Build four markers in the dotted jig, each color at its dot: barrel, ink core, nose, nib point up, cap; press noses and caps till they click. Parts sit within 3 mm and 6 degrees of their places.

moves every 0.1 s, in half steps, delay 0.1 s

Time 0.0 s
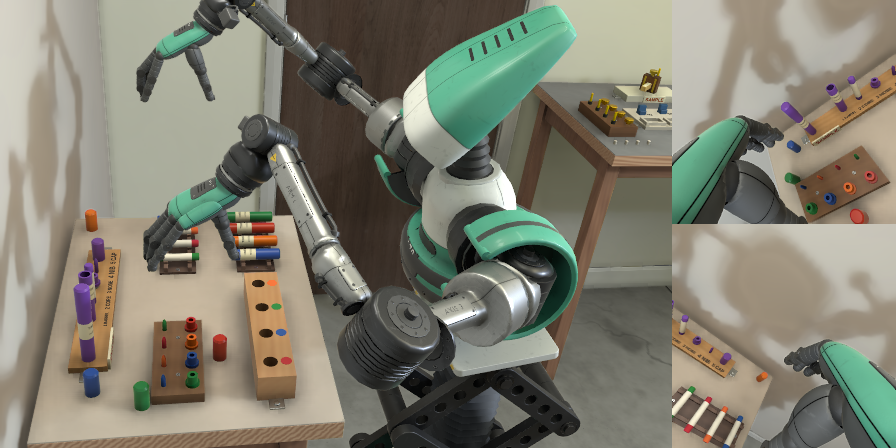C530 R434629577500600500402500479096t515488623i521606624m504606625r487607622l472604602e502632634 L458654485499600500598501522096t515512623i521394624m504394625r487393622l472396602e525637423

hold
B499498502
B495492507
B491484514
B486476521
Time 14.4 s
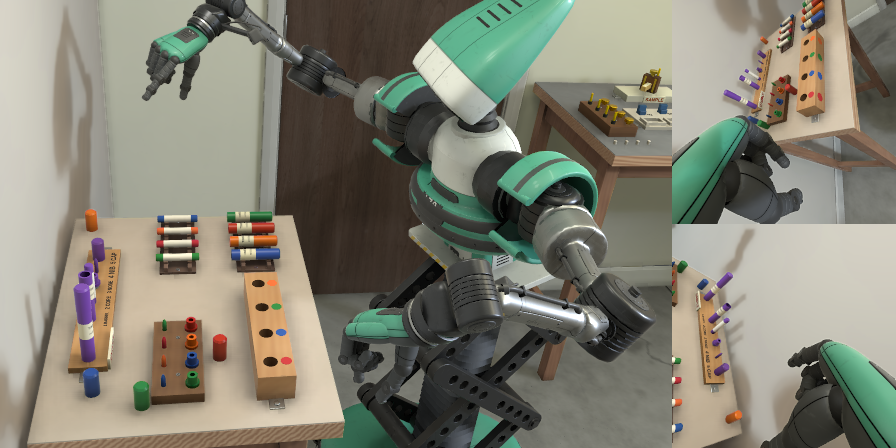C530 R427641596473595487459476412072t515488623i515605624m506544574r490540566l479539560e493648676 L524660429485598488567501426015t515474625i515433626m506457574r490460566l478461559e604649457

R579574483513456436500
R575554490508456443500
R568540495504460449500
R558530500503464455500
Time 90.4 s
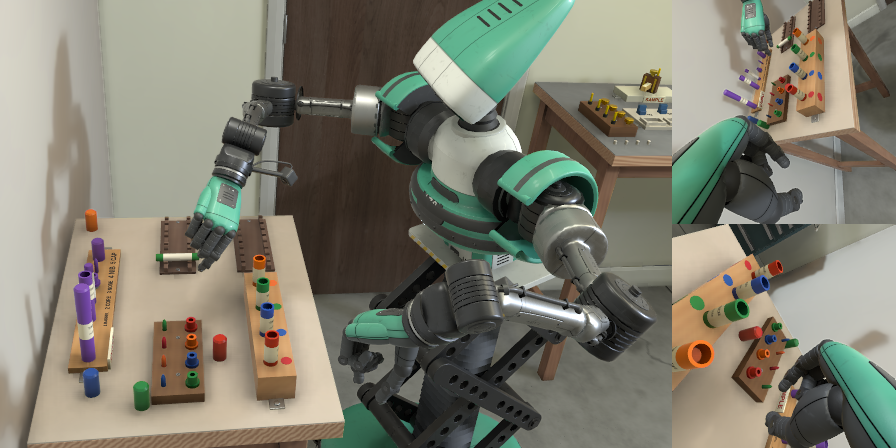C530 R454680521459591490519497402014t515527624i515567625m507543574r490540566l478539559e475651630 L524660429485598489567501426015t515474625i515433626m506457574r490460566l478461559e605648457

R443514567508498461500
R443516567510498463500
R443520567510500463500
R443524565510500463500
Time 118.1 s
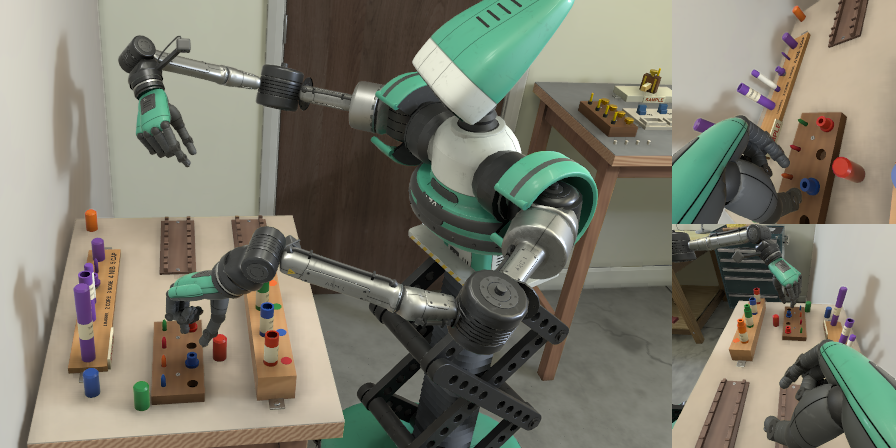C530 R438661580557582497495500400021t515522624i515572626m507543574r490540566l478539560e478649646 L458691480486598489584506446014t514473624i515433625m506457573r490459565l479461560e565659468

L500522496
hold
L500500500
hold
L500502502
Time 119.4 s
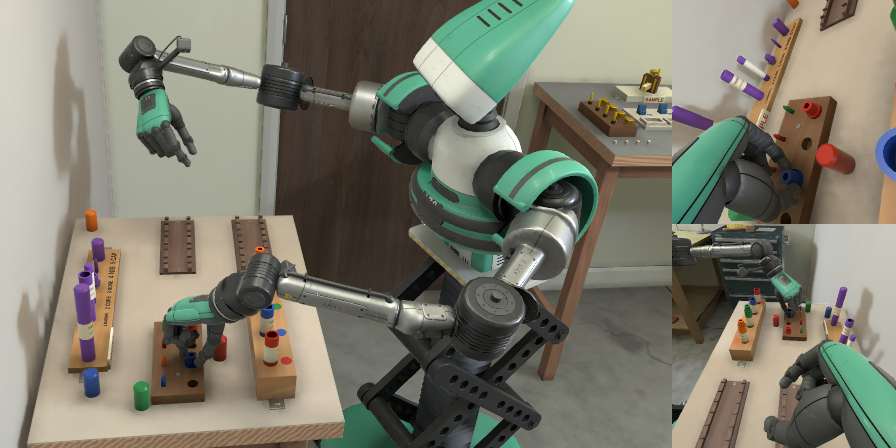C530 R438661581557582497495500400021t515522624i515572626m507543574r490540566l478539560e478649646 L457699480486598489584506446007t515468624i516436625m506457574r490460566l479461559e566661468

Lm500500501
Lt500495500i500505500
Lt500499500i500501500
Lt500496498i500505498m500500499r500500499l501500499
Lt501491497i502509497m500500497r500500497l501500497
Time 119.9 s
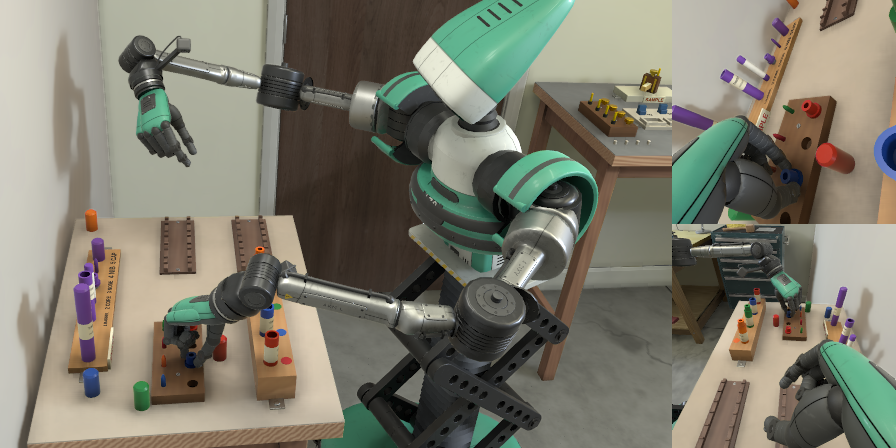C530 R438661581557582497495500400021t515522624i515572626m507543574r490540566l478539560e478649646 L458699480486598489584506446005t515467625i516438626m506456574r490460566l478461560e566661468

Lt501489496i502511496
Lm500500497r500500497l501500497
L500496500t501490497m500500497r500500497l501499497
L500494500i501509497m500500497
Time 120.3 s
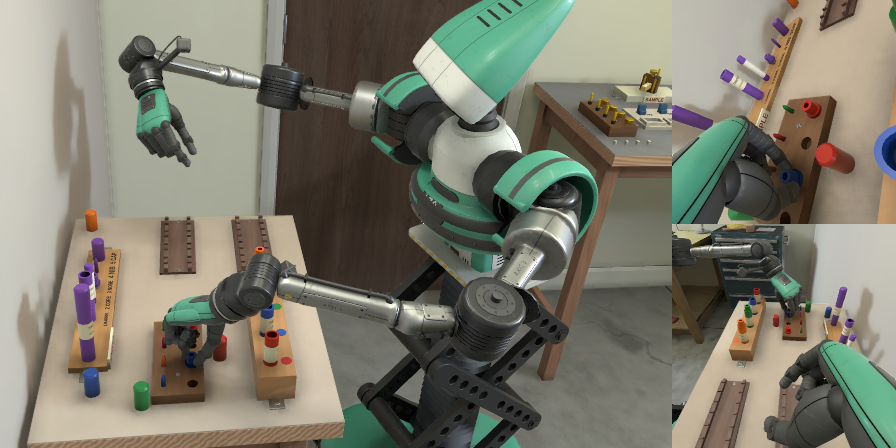C530 R438661580557582497495500400021t515522624i515572626m507543574r490540566l478539560e478649646 L458699480486598489584506446003t515466624i516440625m506456571r490460563l479461557e566661468

L500484500m500500497r500500497l500500498
L500474502t502490497m500500497r500500497l500500498
L502462502
L506454503m500500497r500499498l500499498
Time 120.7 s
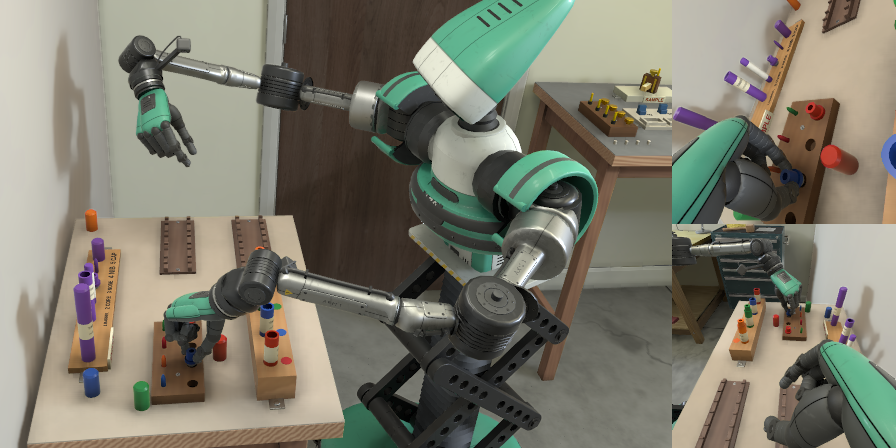C530 R438661580557582497495500400021t515522624i515572626m507543574r490540566l478539560e478649646 L457696480486598489584506446003t515466624i516441625m506456568r490460559l479461554e566660468

L513442505
L525434511m500500497
L540430520t503490497r499499499l500499499
L557432526
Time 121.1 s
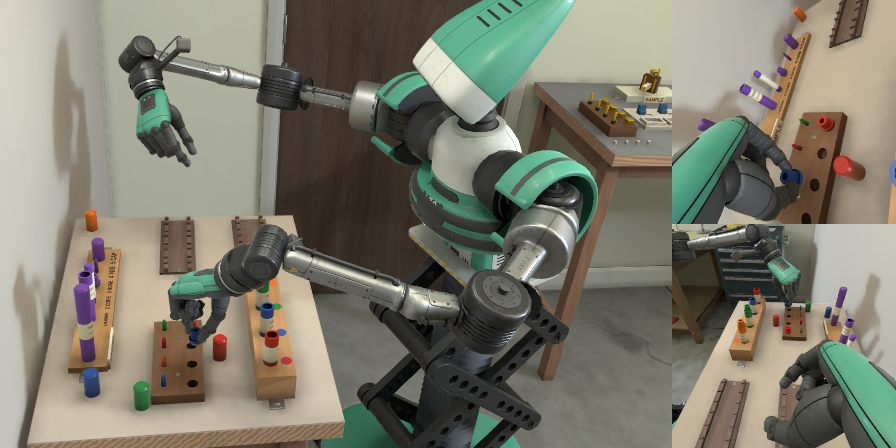C530 R438661580557582497495500400021t515522624i515572626m507543574r490540566l478539560e478649646 L460686481486598489584506446003t515466624i516441625m506456565r490459557l479460552e567657466

L570440533m500499499l500499499e550474474
L578452536500500498500r500499499
L577466538
L570480535
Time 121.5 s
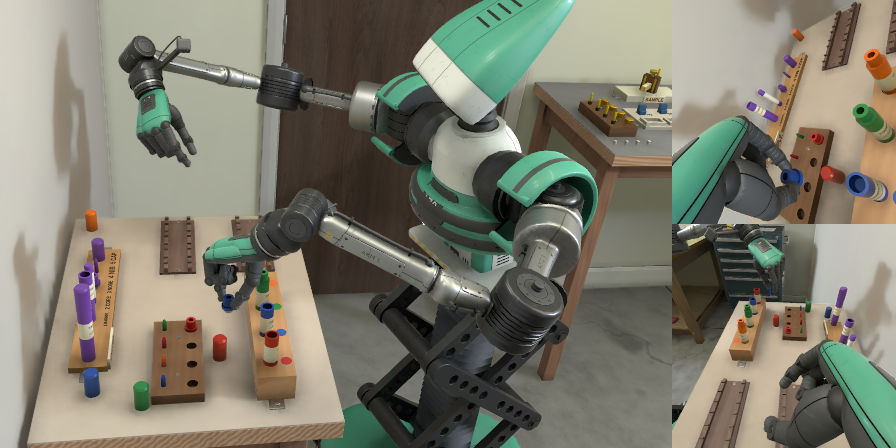C530 R438661580557582497495500400021t515522624i515572626m507543574r490540566l478539560e478649646 L473673487485598488584506446004t515466624i516441625m506455563r490458556l478458551e577652462

L557496526
L540510518
L521514510
L509512505
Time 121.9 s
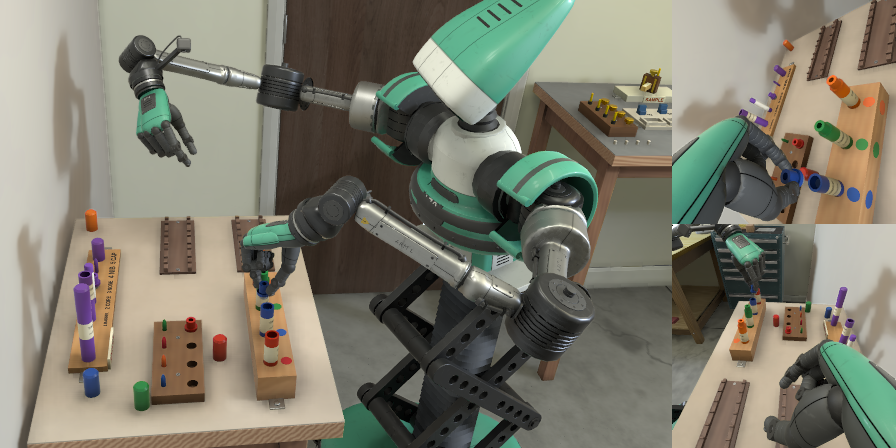C530 R438661581557582497495500400021t515522624i515572626m507543574r490540566l478539560e478649646 L485672493486598488584506446004t515466624i516441625m506455563r490458556l478458551e587652459

hold
hold
hold
L500508500
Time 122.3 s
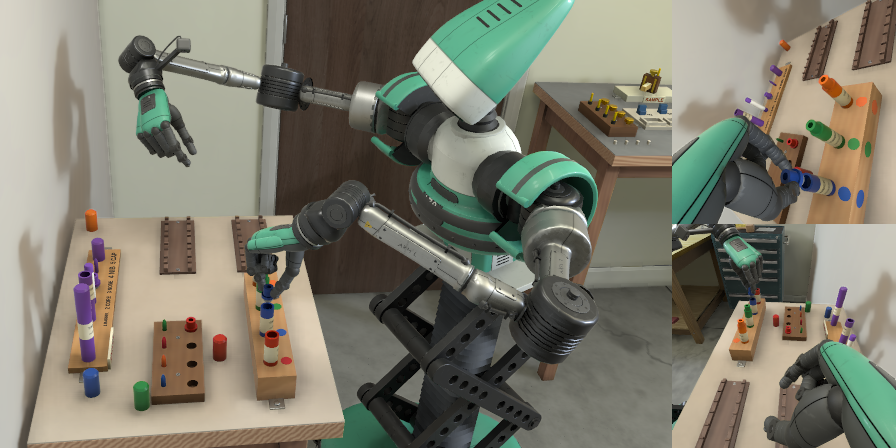C530 R438661581557582497495500400021t515522624i515572626m507543574r490540566l478539560e478649646 L486673494486598488584505446004t515466624i516441625m506455563r490458556l478458551e587653459

L500516498
L500518498
L500516500
L500516500500500502500
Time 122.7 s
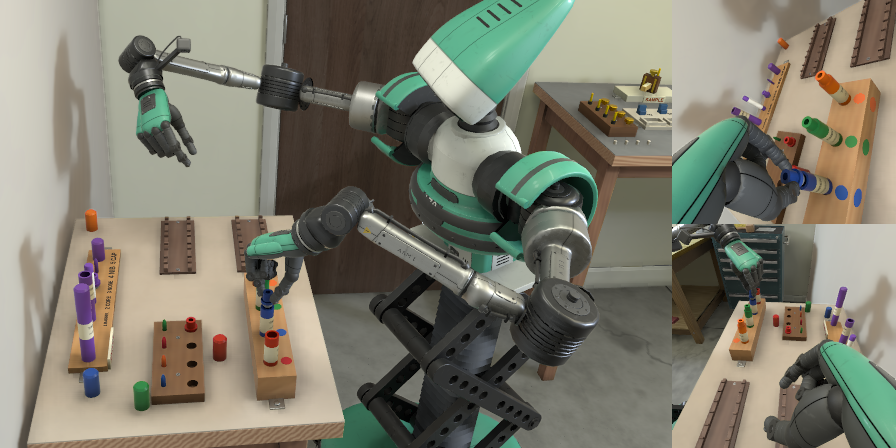C530 R438661580557582497495500400021t515522624i515572626m507543574r490540566l478539560e478649646 L486676493486598488584505446004t515466624i516441625m506455563r490458556l478458551e587653459

L502518500500500504500
L502520500
L502526500
L500534500
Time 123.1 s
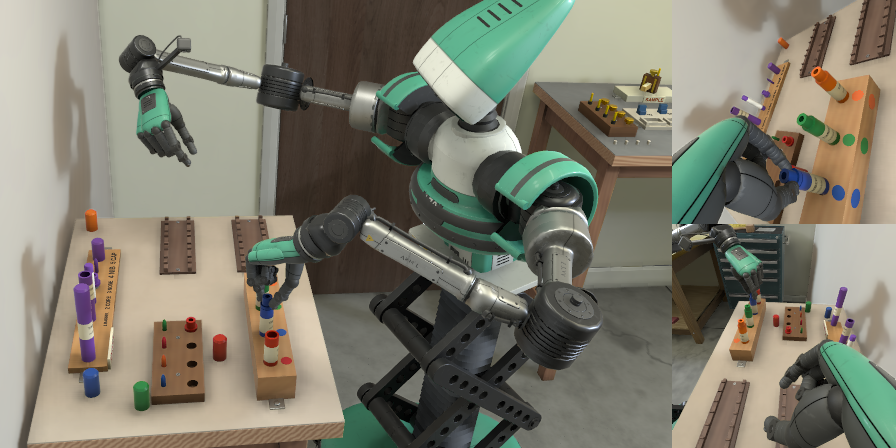C530 R439661581557582497495500400021t515522624i515572626m507543574r490540566l478539560e478649646 L486679494483598488584508446003t515465623i516440625m506455563r490458556l478458551e589655459

L500538498
L500536498t502491498r500499500
L498536498
hold
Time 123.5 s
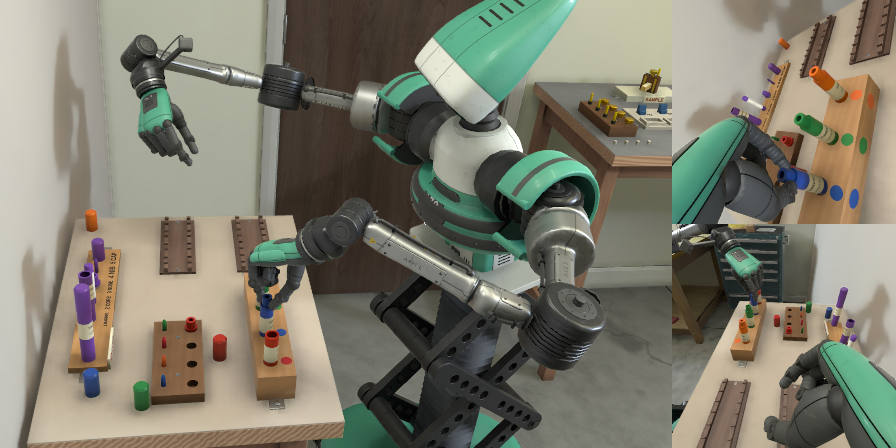C530 R439661581556582497495500400021t515522624i515572626m507543574r490540566l478539560e478649646 L486679494482598488584509446003t513464623i516439625m506455563r490457556l478458551e589655459

hold
hold
L498518498
L498502498t502494499i501508498e496490500
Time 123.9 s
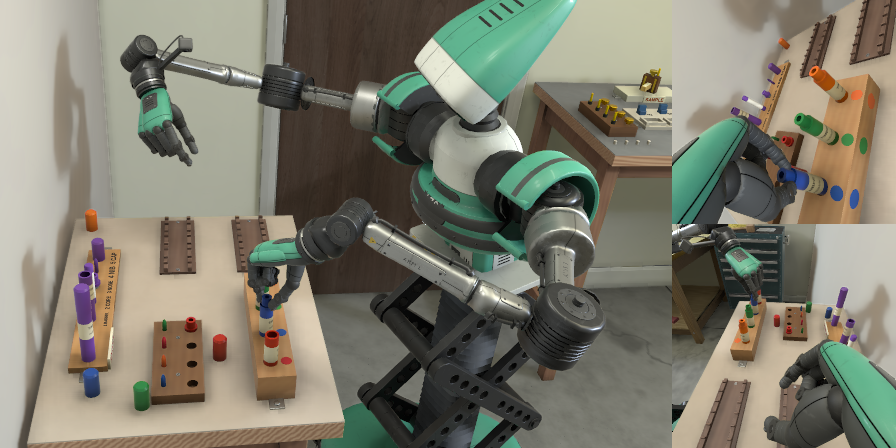C530 R439661581556582497495500400021t515522624i515572626m507543574r490540566l478539560e478649646 L486679494483598488584508446003t513465623i516439625m506455563r490457556l478458551e589655459

L498498498t501498499i501503499
Lt499500500i500499500
L500498500t500501499i500498500
L500496500t500501500i500498500
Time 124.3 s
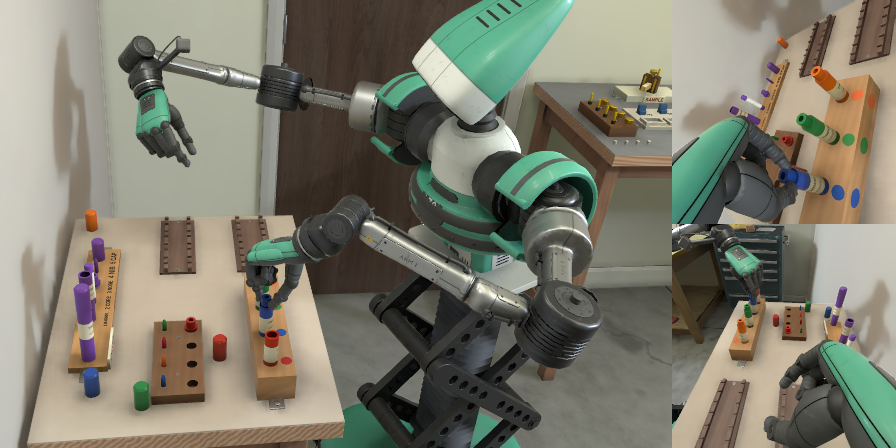C530 R438661580557582497495500400021t515522624i515572626m507543574r490540566l478539560e478649646 L486679493484598488584507446005t513466623i516438625m506455563r490457556l478458551e589654459

L500484500i500499500
L498472502t500502500i500498500
L488460503t500503500m500500502r500501501l500501501
L475458507t501504501i499497500m500499504r500500503
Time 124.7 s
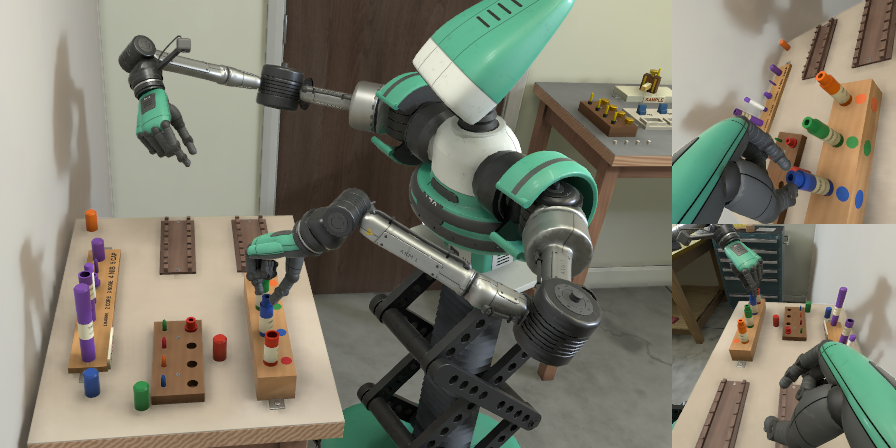C530 R438661580557582497495500400021t515522624i515572626m507543574r490540566l478539560e478649646 L485675494484598488584507446007t513468623i516436625m506455563r490457556l478458551e588653459

L449472514t501504501m500501506r500501504l501502505
L426492522t502504501m500503506r500503504l501501504
L410522526500500498500m500501506r500502506
L408542526m500500505l500500502
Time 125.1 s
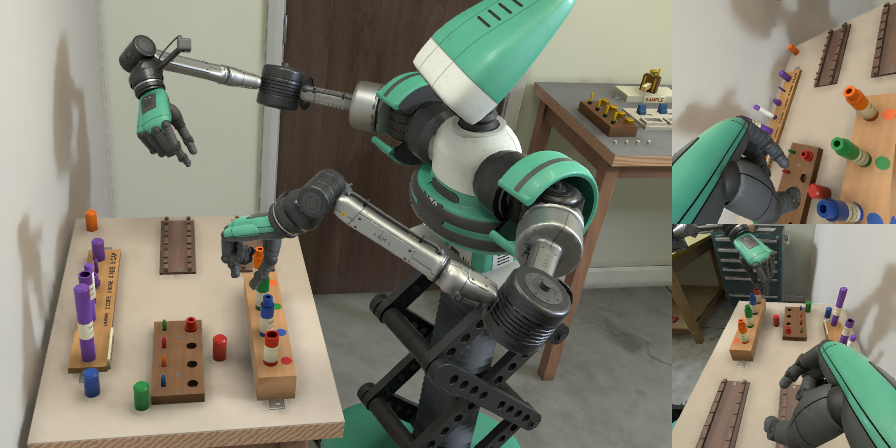C530 R438661581557582497495500400021t515522624i515572626m507543574r490540566l478539560e478649646 L474670497485598489584507446012t514472624i515433625m506457570r490460561l479460555e577651462

L414562524
L424572520m500500502r500500502l500500502e443518534
L443576514i500500501r500500502
L463572510l500500502
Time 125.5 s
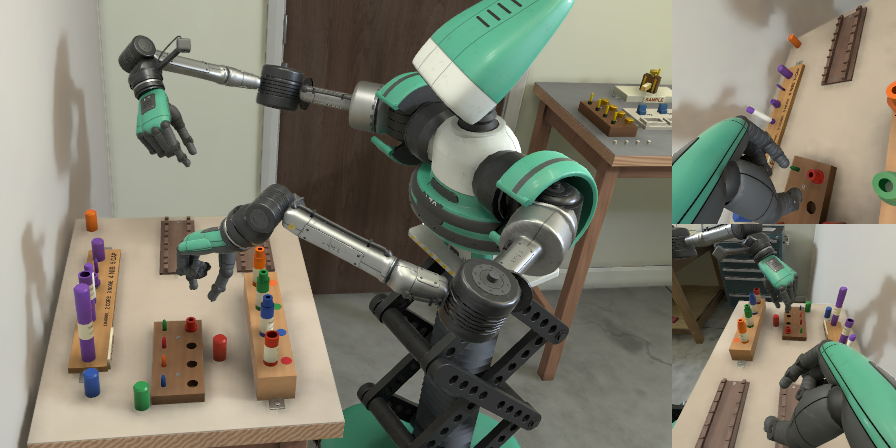C530 R438661581557582497495500400021t515522624i515572626m507543574r490540566l478539560e478649646 L457683501486598489584506446013t515473624i515433625m507457574r490460565l478460557e563654469

L480560504
L492546501
L498524500i500500499l501500501
hold
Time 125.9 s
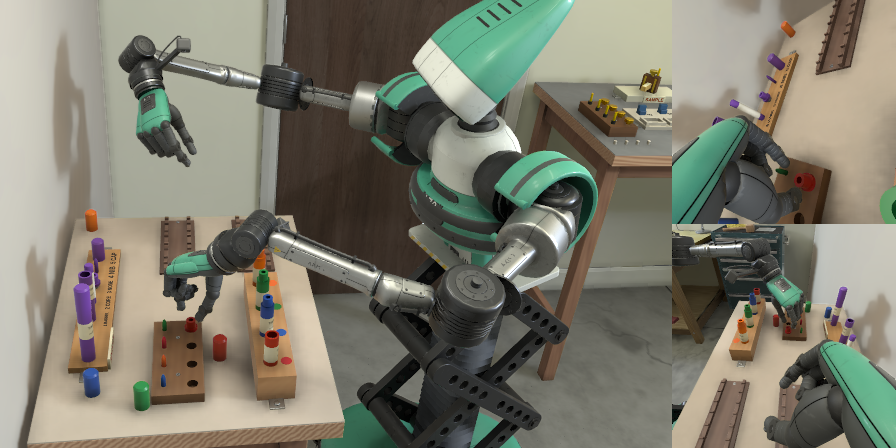C530 R438661580557582497495500400021t515522624i515572626m507543574r490540566l478539560e478649646 L453695502486598489584506446014t515473624i515433626m507457574r490460566l478460559e559659472

hold
hold
L502510500
L502520500t500498500i500501500
L502524500500500498500
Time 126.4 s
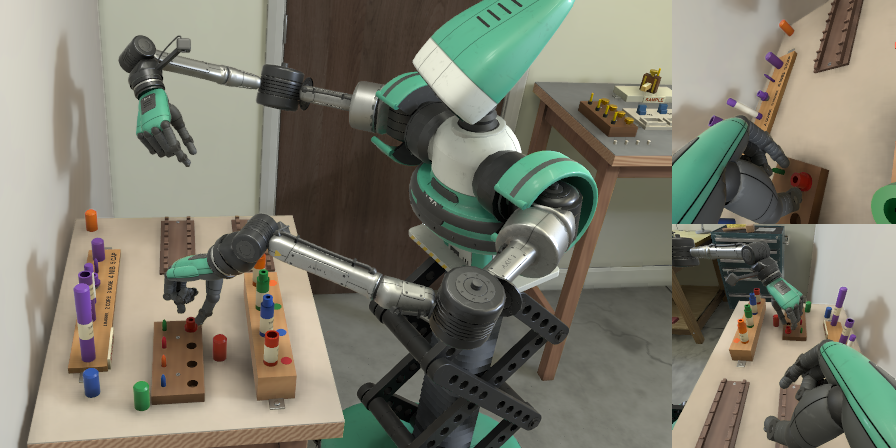C530 R438661581557582497495500400021t515522624i515572626m507543574r490540566l478539560e478649646 L453697502485598489584506446013t515473624i515433625m507457574r490460566l479460559e560660472

L500518500t501494499i501505499m500500499r500500498l500500499
L500510502t500499500i500502500m500500501r500500499l500501500
Lt500498500i500502500m499500500
Lt499501501i499499501m500500501r500500501
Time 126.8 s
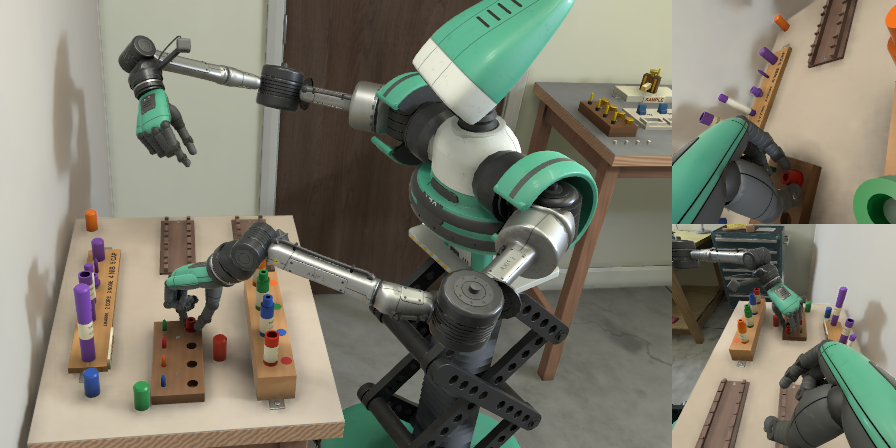C530 R438661580557582497495500400021t515522624i515572626m507543574r490540566l478539560e478649646 L453699502486598489584505446008t515469624i516436625m507457574r490460565l479461559e559661472

Lt500499500i500501500
Lt501494499i501506499m500500498r500500499l500499499
Lt500496500i500504500m500499500r499500500l500499500
Lt500497500i500503500
Lt499500500i499500500m500500501r500500501l500500501
Lt500495498i500505498m500500499r500500499l500500499
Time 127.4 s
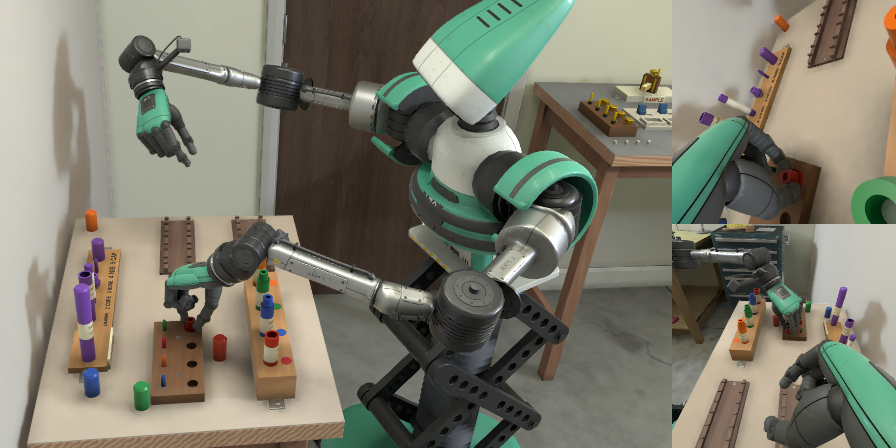C530 R438661581557582497495500400021t515522624i515572626m507543574r490540566l478539560e478649646 L453699502486598489584506446005t515467624i516438625m506456574r490460566l478460559e559661472

Lt501491497i501509497m500500497r500500497l501500497
Lt501491497r500500497
Lt501490497i501509497m500500497r500500497
L500496500t501492498i501507498m500500497r500500497l501500498
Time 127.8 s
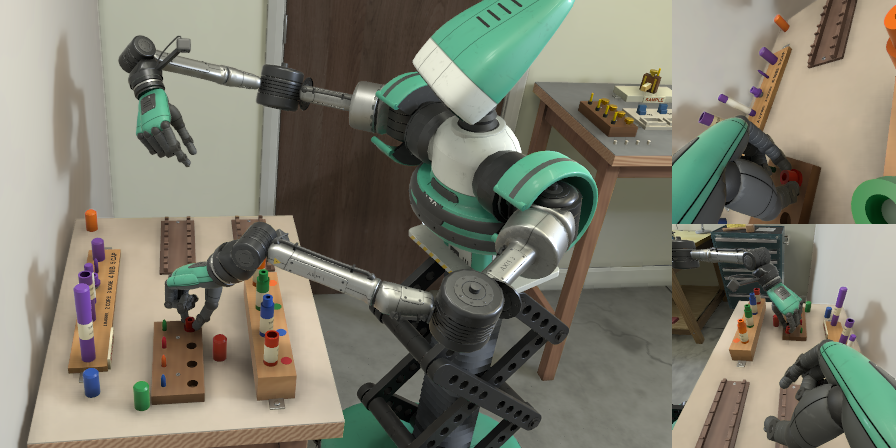C530 R438661580557582497495500400021t515522624i515572626m507543574r490540566l478539560e478649646 L453699502486598489584506446003t515466624i516440625m507456572r490460563l479460557e560661472

L500490500t500496499i500503499m500500497l500500498
L500480500t500498500i500502500m500500497r500500497l500500498
L502468500m500500497r500499498l500499498
L504458498t501497499i501504499
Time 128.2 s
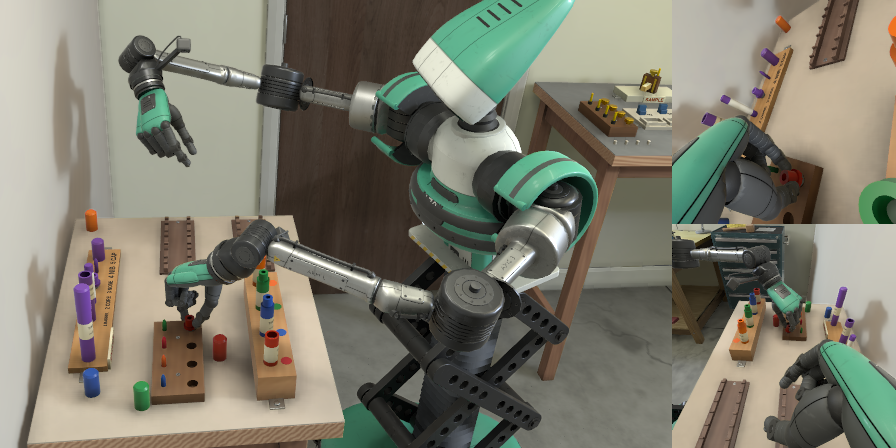C530 R438661580557582497495500400021t515522624i515572626m507543574r490540566l478539560e478649646 L453697502486598489584506446004t515466624i516439625m507456568r490460560l479460555e559661472

L509450493t501495499r500498499
L522442483e518470484
L535434474e530470477
L550436462
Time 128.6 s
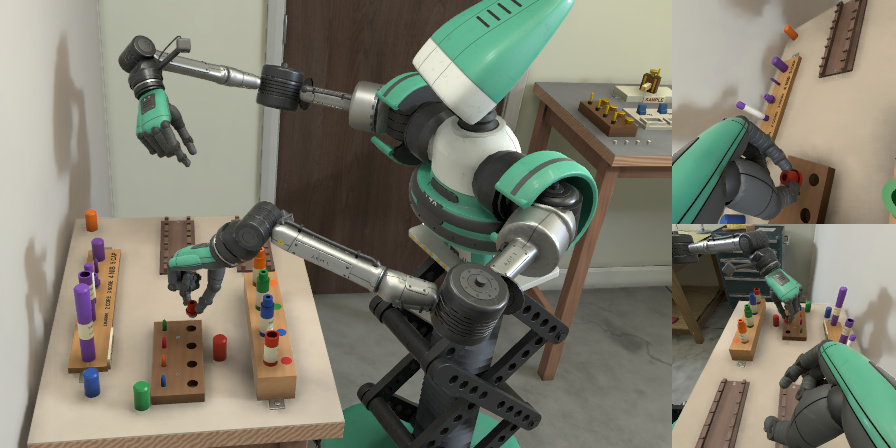C530 R438661581557582497495500400021t515522624i515572626m507543574r490540566l478539560e478649646 L455688500486598489584506446004t515466624i516439625m507456566r490459559l479459553e561657470

L561442455i500505499m500500501
L571450448t500494498i500506498m499500500
L575460446t501493498i501507498m500500499r500499499l500500499
L578470443t500492498i501508498m500500498r500499498l500499499
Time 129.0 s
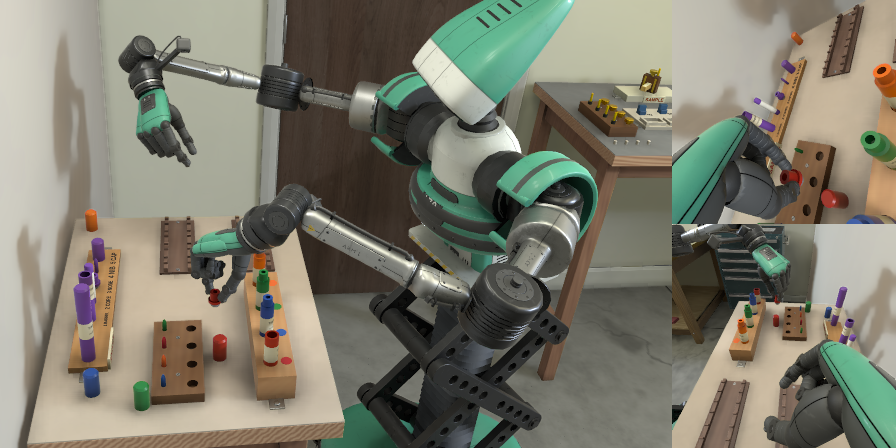C530 R438661580557582497495500400021t515522624i515572626m507543574r490540566l478539560e478649646 L467676492485598488584506446003t515466624i516439625m507456567r490458559l479459553e571653464

L576478443t501491497i502509497m500500497l500499498e578492473
L571488448t501490497i502510497
L559496455m500499498r500499499
L543506467t501490497
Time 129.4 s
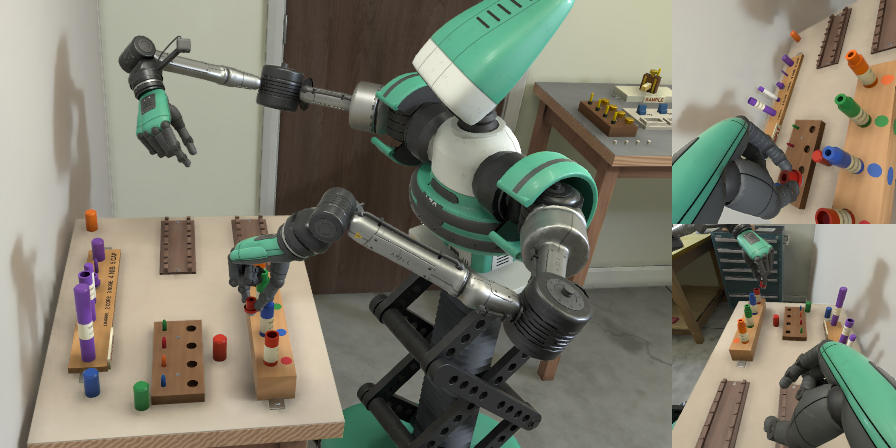C530 R438661580557582497495500400021t515522624i515572626m507543574r490540566l478539560e478649646 L482671481485598488584506446002t515465624i516440625m506456564r490457557l478458552e586652459

L528514479t501491498i500508498
L513512491t501495499i500504499
L506508497t501496499i500504499m500501502r500501501l501500501
Lm500501503r500501502l501501502
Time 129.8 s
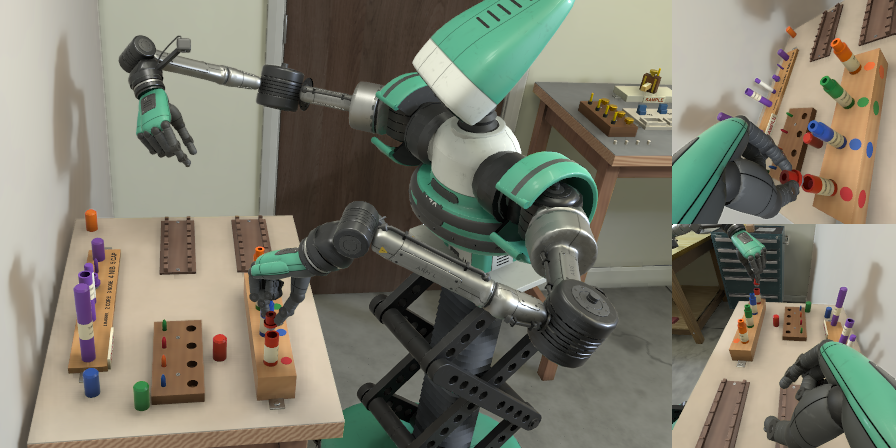C530 R438661580557582497495500400021t515522624i515572626m507543574r490540566l478539560e478649646 L489673476486598488584506446003t515465624i516440625m507455563r490457556l478458551e593653458

Lt500496499
Lm500500502
hold
L500500500
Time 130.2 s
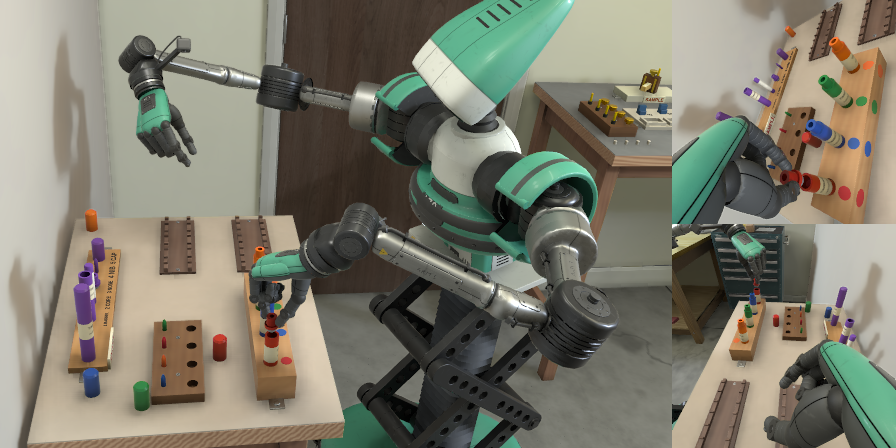C530 R438661580557582497495500400021t515522624i515572626m507543574r490540566l478539560e478649646 L489673476486598488584506446003t515466624i516440625m507456566r490458558l479459553e593653458

L500506500
L502510502
L502514502
L502514500
